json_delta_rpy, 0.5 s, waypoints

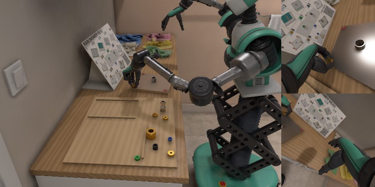R 400 -328 239, 0 0 -100, 100 0 0, 96, tips 15 -12 123, 21 106 124, 4 106 125, -13 107 122, -28 104 102. L 606 45 35, 0 1 -100, -62 79 1, 16, tips 17 -33 123, 24 -64 125, 6 -63 124, -9 -40 61, -21 -40 55. Base. Camera 446 1185 625, 10 -87 -49, -100 -10 -3

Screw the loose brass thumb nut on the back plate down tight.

{"right": {"position": {"x": 0.1, "y": 0.3, "z": 0.6}, "rotation": {"roll": -0.1, "pitch": -0.1, "yaw": 0.0}}, "left": {"position": {"x": 1.4, "y": 0.4, "z": 0.3}, "rotation": {"roll": -0.8, "pitch": 0.1, "yaw": -10.1}, "grip": 0.21, "thumb": {"thumb_x": 0.3, "thumb_y": 1.5, "thumb_z": 0.2}, "index": {"index_x": 0.3, "index_y": -1.9, "index_z": 0.4}, "middle": {"middle_x": -1.3, "middle_y": -2.0, "middle_z": 0.3}, "ring": {"ring_x": -0.1, "ring_y": 0.0, "ring_z": 0.4}, "little": {"little_x": 0.0, "little_y": 0.6, "little_z": 1.5}}, "base": {"forward": -0.1, "left": 0.1, "turn_left": 0.0}}
